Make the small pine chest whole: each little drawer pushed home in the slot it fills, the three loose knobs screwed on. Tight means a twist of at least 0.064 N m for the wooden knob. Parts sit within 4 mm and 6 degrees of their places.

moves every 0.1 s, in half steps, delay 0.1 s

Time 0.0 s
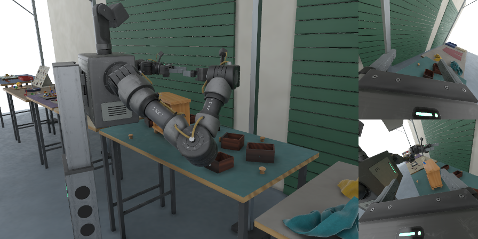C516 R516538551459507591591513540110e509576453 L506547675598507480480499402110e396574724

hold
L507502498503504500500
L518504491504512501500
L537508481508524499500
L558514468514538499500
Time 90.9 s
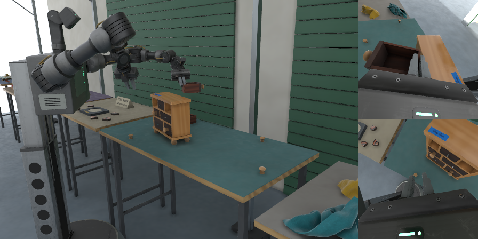C516 R434564644508580560599501485024e442492546 L501568674510550414401500489005e429528750

R482466467512446499500 L356454489500554500500
R490472469514446499500 L355466487500554502500
R498478472516448499500 L355480485500556502500
R508490476516450503500 L353494479500558500500
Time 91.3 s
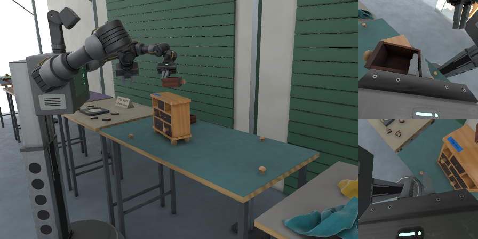C516 R431558638485574565597500522024e440499530 L472560672478550416403500525005e422519756

R515500483516454505500 L353508475500558500500
R523510491514462507500 L357524473500558502500e507478482
R522518499510472507500 L365540473500558502500e520484471
R513524509506482504500 L378552472500556500500e531490460
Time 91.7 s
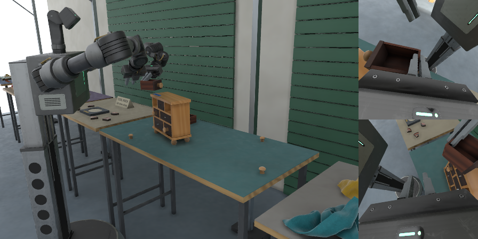C516 R434558635463566565587499550024e442508525 L444562667448550431420500560005e421514756

R503526516504490504500 L393560475500548500500e533496454
R495522520 L421552481500536502500e531502460
R491516517 L451536489500524502500
R491510511 L476518494500512500500
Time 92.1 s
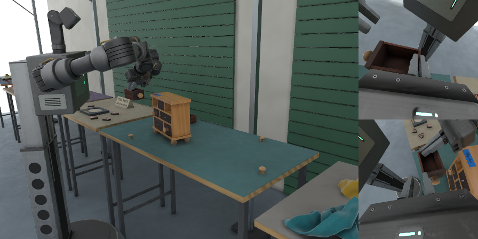C516 R435563637457564564583500556024e445513529 L425573662430550450442500581005e427513748

R496504504
hold
hold
R494508508
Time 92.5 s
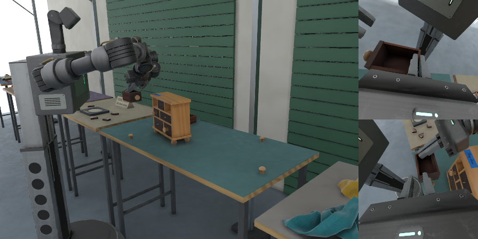C516 R434564638457564564583500555024e446513530 L423574662428550452445500583005e428513746

R487518515500500498500
R480528525e511508521
R478532531502500498500e512512527
R476534535 L500500500
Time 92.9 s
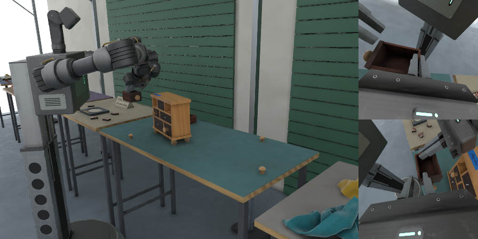C516 R432568642458564564583499555024e447515533 L423574662428550452444500583005e428513746

R476532533
R480528529
R485522523
R491512513
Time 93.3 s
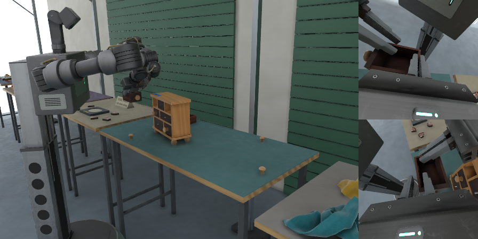C516 R427574648458564564583499555024e450518539 L423574662428550452444500583005e428514746

hold
hold
R500500498500500500476
hold
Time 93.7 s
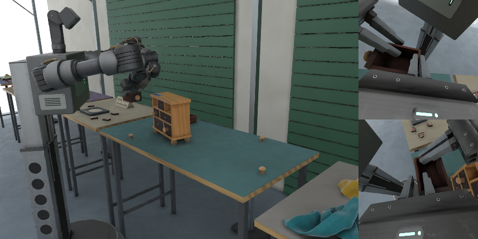C516 R426575649458564565583499555024e451519541 L423574662428550452444500583005e428514746

hold
hold
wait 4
L500500500500500500511
hold
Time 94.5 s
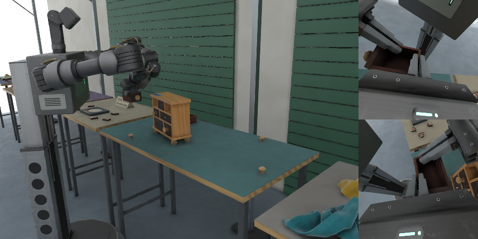C516 R427575649458564564583499555005e451519541 L423574662428550452444500583005e428513746

hold
hold
L504496504
L511490509
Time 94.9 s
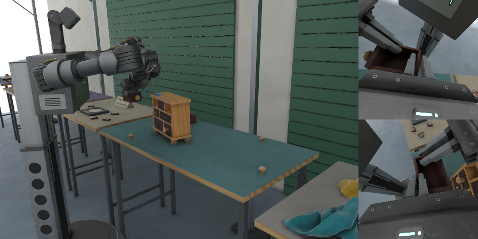C516 R427575649458564564583499555005e451519541 L423574662428550452444500583016e428513746

L525482516500500500503
L539474524
L540472527
L531476522
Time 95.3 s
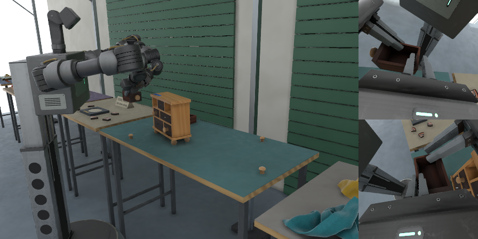C516 R427575649458564564583499555005e451519541 L428571665428550452444500583019e428510745

L517486511
L506494504
L502498502
hold
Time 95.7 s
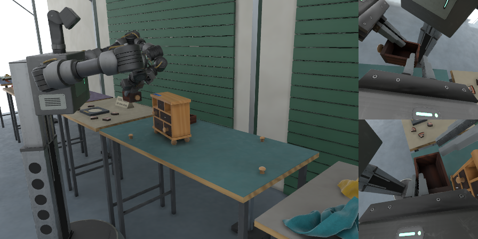C516 R427575649458564564583499555005e451519541 L432568668428550452444500583019e427506743

hold
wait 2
L498502500
hold
hold
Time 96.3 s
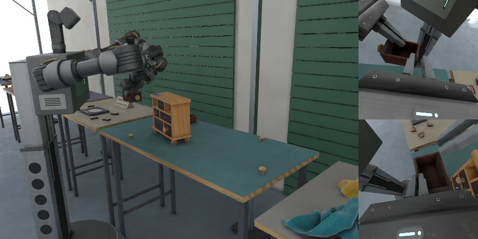C516 R427575649458564564583499555005e451519541 L432568668428550452445500583019e427506743

hold
R502492506500508500500 L512494499502492498500
R503486514500518500500 L528488498504482496500
R506478524500534500500 L556480498508468493500
R510472535500548500500 L580476499513454491500
